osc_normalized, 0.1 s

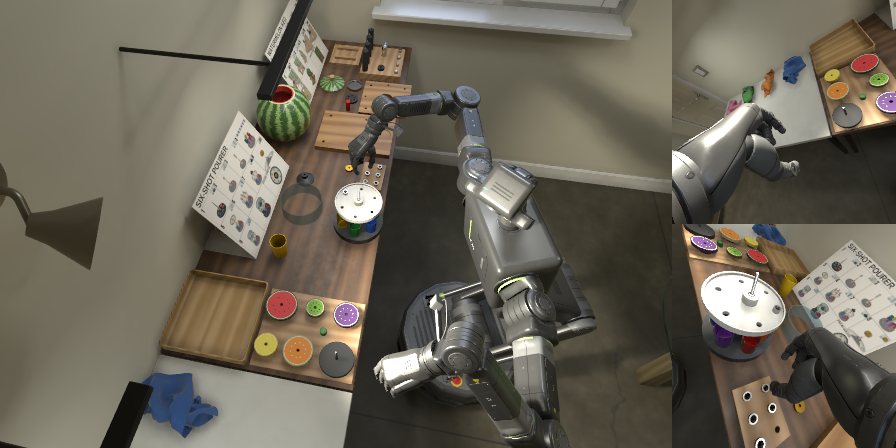R 376 -413 124, -5 14 -99, 91 42 1, 24, tips 15 20 125, 16 74 125, 6 43 74, -10 40 66, -22 39 59. L 433 349 320, 0 0 -100, -100 0 0, 33, tips 15 -13 125, 15 -80 126, 6 -43 74, -10 -41 66, -22 -39 59. Base. Camera 567 596 1314, -5 -55 -83, -99 13 -3

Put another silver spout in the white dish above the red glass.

[-0.014, -0.021, -0.097, 0.022, 0.024, -0.029, 0.50, 0.000, 0.000, 0.000, 0.000, 0.000, 0.000, 0.000, 0.000, 0.000, 0.000, 0.000, 0.000, 0.000, 0.000, 0.000, 0.004, 0.001, -0.002, 0.000, 0.000, 0.000, 0.30, 0.000, 0.000, 0.000, 0.000, 0.000, 0.000, 0.000, 0.000, 0.000, 0.000, 0.000, 0.000, 0.000, 0.000, 0.000, 0.000, 0.000, 0.000]
